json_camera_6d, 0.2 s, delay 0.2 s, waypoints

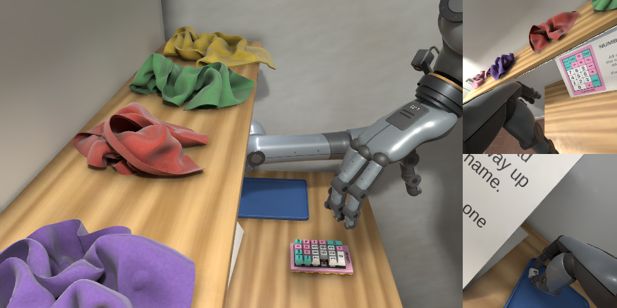R -47 134 1208, 3 88 47, -100 -1 8, 2, tips 17 32 124, 25 59 125, 6 44 72, -13 40 64. L 190 55 575, 3 88 47, 95 -17 27, 96, tips 17 13 122, 29 -106 123, 6 -107 125, -18 -107 121. Camera 715, -3 -88 -47
{"right": {"position": [-0.047, 0.134, 1.208], "rotation": [-0.076, 0.470, -0.879, -0.997, -0.011, 0.081], "gripper": 0.002, "thumb": [0.017, 0.032, 0.124], "index": [0.025, 0.059, 0.125], "middle": [0.006, 0.044, 0.072], "ring": [-0.013, 0.040, 0.064]}, "left": {"position": [0.190, 0.055, 0.575], "rotation": [-0.319, -0.434, 0.842, 0.947, -0.175, 0.269], "gripper": 0.096, "thumb": [0.017, 0.013, 0.122], "index": [0.029, -0.106, 0.123], "middle": [0.006, -0.107, 0.125], "ring": [-0.018, -0.107, 0.121]}}

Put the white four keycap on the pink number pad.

{"right": {"position": [-0.007, 0.124, 1.203], "rotation": [-0.413, 0.445, -0.795, -0.910, -0.166, 0.380], "gripper": 0.000, "thumb": [0.017, 0.035, 0.124], "index": [0.024, 0.057, 0.125], "middle": [0.006, 0.044, 0.072], "ring": [-0.013, 0.040, 0.064]}, "left": {"position": [0.190, 0.054, 0.575], "rotation": [-0.327, -0.433, 0.840, 0.944, -0.178, 0.276], "gripper": 0.096, "thumb": [0.017, 0.013, 0.122], "index": [0.029, -0.106, 0.123], "middle": [0.006, -0.107, 0.125], "ring": [-0.018, -0.107, 0.121]}}
